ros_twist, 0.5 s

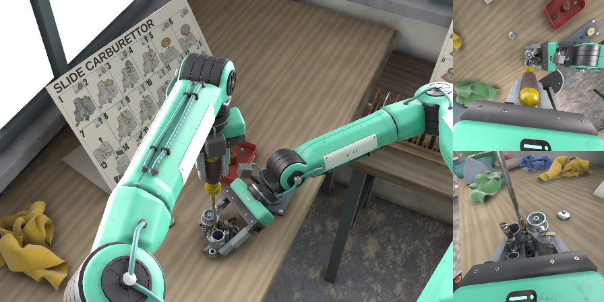R 561 -60 20, 29 84 -46, 94 -33 0, 75. L 555 -57 249, -7 5 -100, -60 -80 0, 31. Base. Camera 139 433 1053, 40 -51 -76, -79 -61 -1

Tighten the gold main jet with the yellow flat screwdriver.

right_twist: {linear: {x: 0.000, y: 0.000, z: 0.000}, angular: {x: 0.00, y: 0.00, z: 0.00}}
right_gripper: {position: 0.065}
left_twist: {linear: {x: 0.002, y: 0.000, z: 0.001}, angular: {x: 0.01, y: 0.00, z: -2.01}}
left_gripper: {position: 0.000}
cmd_vel: {linear: {x: 0.000, y: 0.000}, angular: {z: 0.000}}
